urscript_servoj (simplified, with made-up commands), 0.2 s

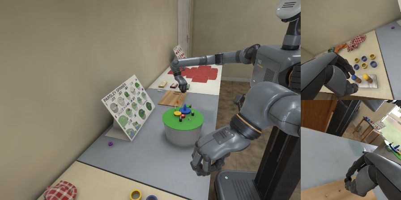R joints 35 66 -32 76 107 -102 -108, 500 -413 73, 0 -1 -100, -50 86 -1, 1, tips 16 33 123, 24 57 125, 6 44 64, -13 42 57. L joints 97 125 -101 100 -80 52 -173, 475 519 289, -1 -1 -100, -97 -25 1, 23, tips 16 -27 124, 25 -67 125, 6 -67 125, -13 -40 66. Torso joints 692. Base. Camera 565 835 662, 15 -87 -47, -99 -13 -7
right: servoj([0.6191, 1.1578, -0.5631, 1.3216, 1.8735, -1.7800, -1.8838])
right: rq_move(253)
right: set_thumb([0.016, 0.033, 0.123])
right: set_index([0.024, 0.057, 0.125])
right: set_middle([0.006, 0.044, 0.064])
right: set_ring([-0.013, 0.042, 0.057])
left: servoj([1.6855, 2.1899, -1.7560, 1.7454, -1.3887, 0.9118, -3.0118])
left: rq_move(193)
left: set_thumb([0.016, -0.027, 0.124])
left: set_index([0.025, -0.067, 0.125])
left: set_middle([0.006, -0.067, 0.125])
left: set_ring([-0.013, -0.040, 0.066])
set_torso([0.692])
set_base([0.000, 0.000, 0.0000])

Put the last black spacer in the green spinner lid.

right: servoj([0.5978, 1.1849, -0.5480, 1.4618, 1.9336, -1.6555, -1.6435])
right: rq_move(254)
right: set_thumb([0.019, 0.046, 0.119])
right: set_index([0.023, 0.045, 0.120])
left: servoj([1.6847, 2.1907, -1.7575, 1.7467, -1.3892, 0.9090, -3.0117])
left: set_thumb([0.017, -0.027, 0.124])
left: set_ring([-0.013, -0.041, 0.066])
set_torso([0.693])
set_base([0.000, 0.000, 0.0003])
